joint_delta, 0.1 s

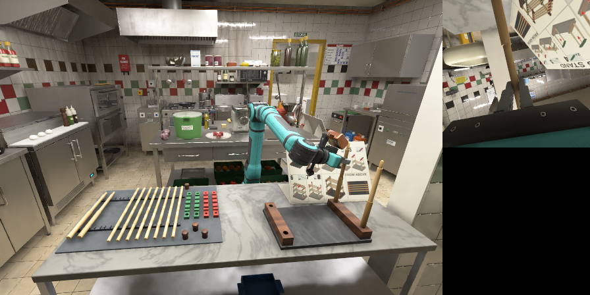R joints 17 1 100 73 94 -102, 671 38 254, 15 95 -27, -99 16 0, 13. Base. Camera 1146 -753 589, -85 40 -34, 42 91 0

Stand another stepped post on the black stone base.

R500501510499496489494
